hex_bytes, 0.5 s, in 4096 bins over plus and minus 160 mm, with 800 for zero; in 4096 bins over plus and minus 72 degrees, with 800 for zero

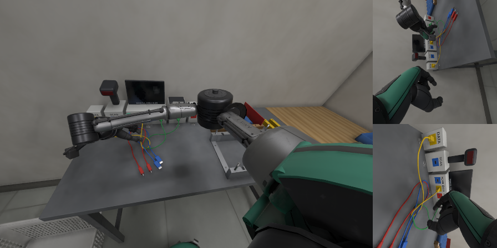R -157 374 362, 60 75 28, -42 0 91, 16, tips 15 25 125, 15 69 125, 7 43 74, -10 40 66, -21 39 59. L -456 291 148, -50 77 41, -63 0 -77, 19, tips 15 -23 124, 15 -71 126, 6 -44 74, -10 -40 66, -21 -39 59. Base. Head -36 31. Camera 1261, 7 63 77, 99 -10 0

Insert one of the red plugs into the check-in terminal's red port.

8DA507812A52827AA9D34800800800800800800800800800800800800800800800800800800800800800CC4800800800800800800800800800800800800800800800800800800800800
